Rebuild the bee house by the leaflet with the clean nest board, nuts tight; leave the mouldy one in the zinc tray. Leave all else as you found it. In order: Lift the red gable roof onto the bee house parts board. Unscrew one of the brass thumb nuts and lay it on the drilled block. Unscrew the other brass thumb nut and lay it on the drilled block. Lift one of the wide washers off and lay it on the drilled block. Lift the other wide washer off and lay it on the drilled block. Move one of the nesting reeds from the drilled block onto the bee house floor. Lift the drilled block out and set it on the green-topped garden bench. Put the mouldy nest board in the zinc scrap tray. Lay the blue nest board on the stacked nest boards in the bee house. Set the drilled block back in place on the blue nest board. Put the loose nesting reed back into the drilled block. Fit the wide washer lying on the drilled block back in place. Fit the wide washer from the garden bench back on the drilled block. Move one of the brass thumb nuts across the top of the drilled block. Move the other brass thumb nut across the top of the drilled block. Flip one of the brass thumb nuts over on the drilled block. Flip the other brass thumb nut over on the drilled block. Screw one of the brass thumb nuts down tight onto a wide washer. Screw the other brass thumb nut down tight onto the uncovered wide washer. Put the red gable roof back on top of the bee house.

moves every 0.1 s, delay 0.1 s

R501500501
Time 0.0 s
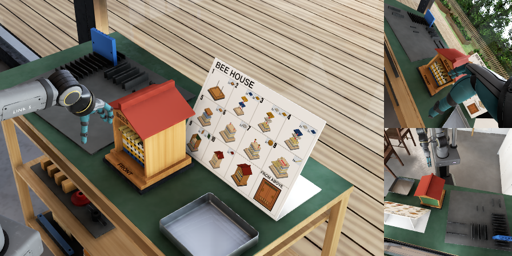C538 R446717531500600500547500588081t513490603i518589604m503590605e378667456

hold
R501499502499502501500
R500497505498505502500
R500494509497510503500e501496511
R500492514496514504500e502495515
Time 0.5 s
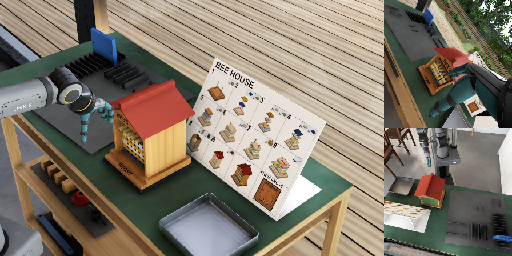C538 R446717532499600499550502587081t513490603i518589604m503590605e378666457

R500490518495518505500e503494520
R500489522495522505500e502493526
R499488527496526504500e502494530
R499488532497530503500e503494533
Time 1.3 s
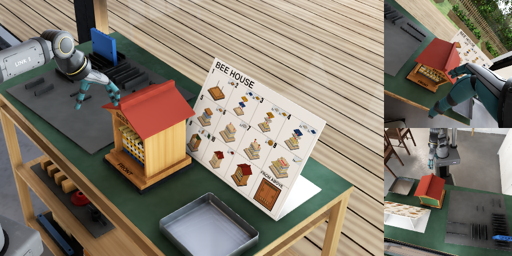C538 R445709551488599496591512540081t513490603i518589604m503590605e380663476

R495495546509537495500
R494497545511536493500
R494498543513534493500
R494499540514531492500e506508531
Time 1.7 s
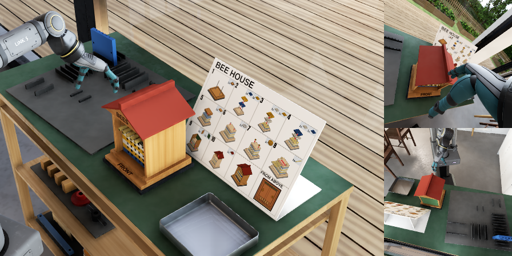C538 R443707568496599510600504498081t513490603i518589604m503590605e382664490

R496500535515528493500e507508527
R497500529514524494500e507508522
R497500524513520495500e504507519
R497500519511515496500e503506514
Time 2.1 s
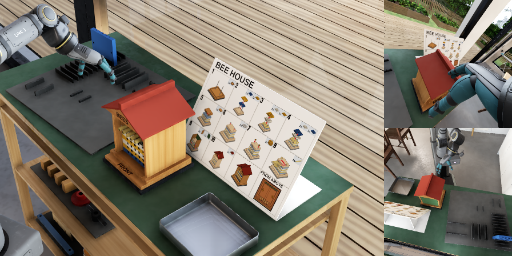C538 R442707580510596526594500466081t513490603i518589604m503590605e384666500

R498500513508511497500e502505510
R499500507505506498500
hold
hold
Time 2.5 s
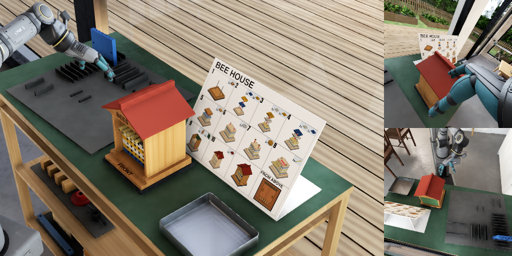C538 R441707585517593533589500454081t513490603i518589604m503590605e385668504

R501500500
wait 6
B501501497
B503505487
R501500500 B507511472
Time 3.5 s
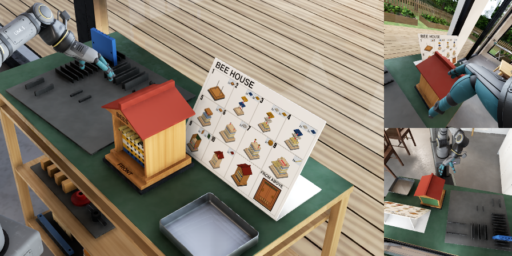C538 R441707585517593534589500454081t513490603i518589604m503590605e385668505

R501500501 B512517455
B516521441
B519524431
B520526426
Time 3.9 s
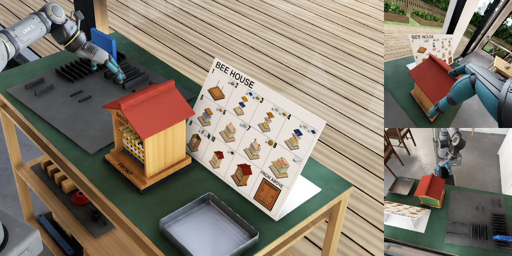C538 R451707583521593531583500444081t513490603i518589604m503590605e386668509

B520526427
B518524433
B515521443
B511516457
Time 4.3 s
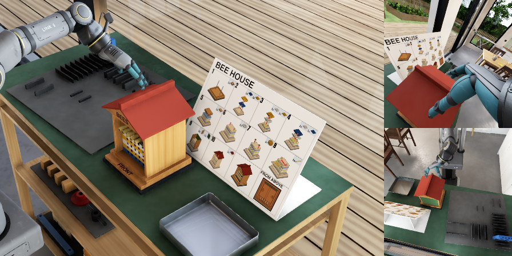C538 R468707576527593526570500429081t513490603i518589604m503590605e389668517

B507509475
hold
hold
hold
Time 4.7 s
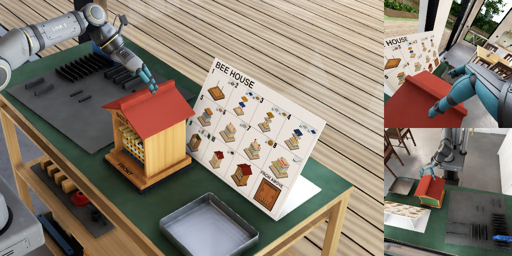C538 R474707573529593524564500423081t513490603i518589604m503590605e391668520

hold
hold
hold
R502510502t500502501i500498501m500498500
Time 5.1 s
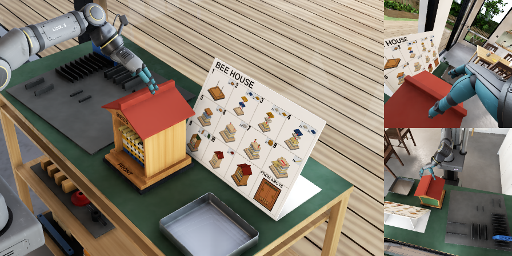C538 R474707572529593524564500423081t513490603i518589604m503590605e391668520

R504521505t500507501i500493501m500492500
R506530507t500511501i500489501m500488500
R506529507t500512500i500488500m500488500
R504520504t500512500i500489500m500488500
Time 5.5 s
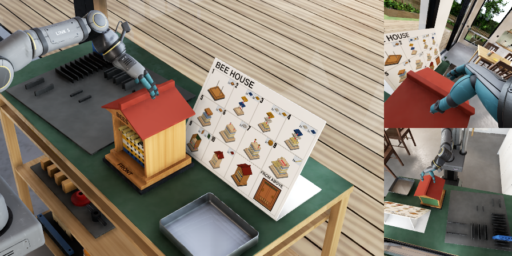C538 R475714574529593524564500423070t513498605i518580606m503581605e392669521

Rt500512500i500489500m500488500
Rt500513500i500488500m500488500
Rt500513500i500489500m500488500
Rt500504500i500495500m500495500
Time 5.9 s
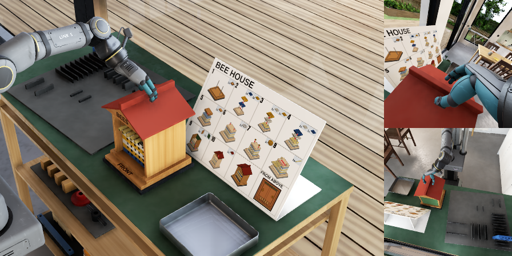C538 R476718575529593524564500423042t513512605i518566605m504566605e393670523

Rt500503500i500495500m500495500
Rt500503500i500494500m500495500
hold
Rt500504500i500494500m500495500
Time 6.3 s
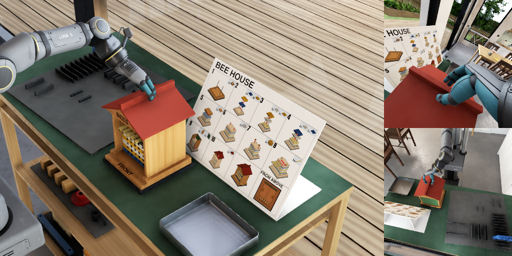C538 R476718575529593524564500423029t513517605i518559606m504559605e393670523

Rt500505500i500494500m500495500
Ri500494500m500495500
Rt500505500i500494500m500495500
Rt500505500i500494500m500495500
